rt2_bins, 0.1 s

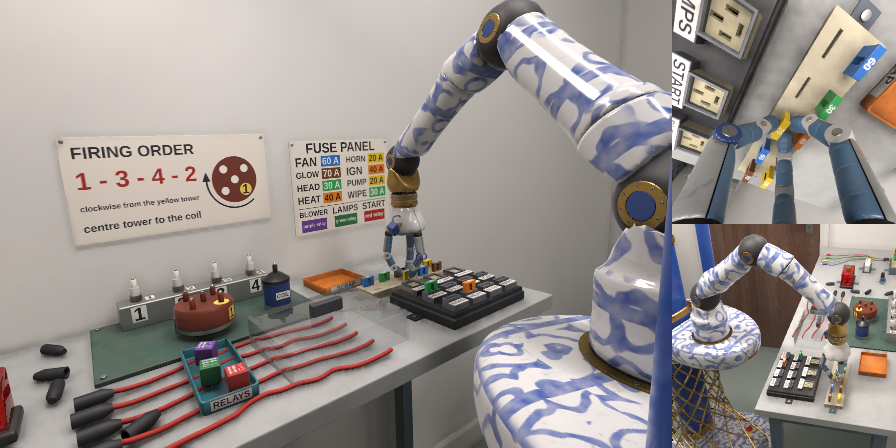R 575 61 39, 0 -1 -100, 94 34 0, 11, tips 0 -15 147, 12 8 146, -9 6 147. Base. Camera -212 417 304, 96 -24 -17, -25 -97 -6

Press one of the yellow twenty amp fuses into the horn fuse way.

0 128 128 128 128 128 128 203 128 138 117 118 122 112 138 122 112 128 128 128
